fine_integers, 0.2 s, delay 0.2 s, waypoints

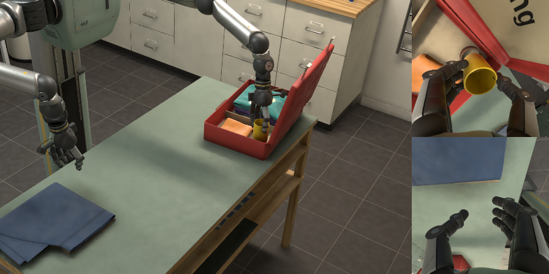R 352 -365 110, 7 14 -99, -100 -1 -7, 45, tips 0 -32 145, 23 30 146, 0 31 146, -23 31 147. L 747 218 121, 20 -19 -96, 70 -66 27, 55, tips 0 34 145, 23 -30 146, 0 -38 147, -23 -31 146. Base. Camera 1453 -1243 1190, -45 68 -58, 82 57 5
35164,-36495,11041,-21352,21019,695,4503,0,-3207,14475,2303,3035,14639,0,3065,14640,-2303,3059,14660,74675,21774,12057,26473,11387,1539,5457,0,3380,14523,2303,-3007,14587,0,-3847,14690,-2303,-3051,14608,0,0,0

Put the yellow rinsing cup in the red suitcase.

35152,-36500,11016,-21371,21020,672,4541,0,-3196,14467,2303,2986,14632,0,3002,14633,-2303,2996,14653,74907,21891,10972,26727,11497,1334,3960,0,2247,14343,2303,-2773,14584,0,-2432,14533,-2303,-2690,14530,-5,10,1
